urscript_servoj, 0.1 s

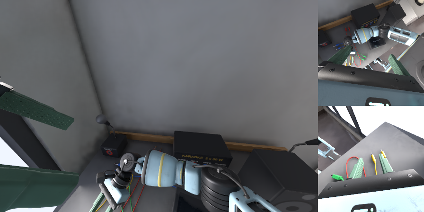R joints 88 -9 -90 62 -61 66 -83, 337 221 837, -61 53 -59, 66 76 0, 46. L joints 126 36 -31 132 -64 102 57, 281 114 1268, 33 -53 -78, -78 -62 9, 110. Torso joints 426. Base. Camera 195 0 1362, 88 0 -48, 0 -100 0
servoj([1.5386, -0.1576, -1.5638, 1.0796, -1.0654, 1.1560, -1.4425]) # right
rq_move(148) # right
servoj([2.1926, 0.6320, -0.5444, 2.3102, -1.1228, 1.7802, 0.9998]) # left
rq_move(0) # left
set_torso([0.426])
set_base([0.000, 0.000, 0.0000])

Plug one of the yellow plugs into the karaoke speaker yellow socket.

servoj([1.5293, -0.1657, -1.5676, 1.0632, -1.0702, 1.1528, -1.4525]) # right
servoj([2.1916, 0.6326, -0.5438, 2.3107, -1.1228, 1.7797, 0.9995]) # left
set_base([0.000, 0.000, -0.0001])
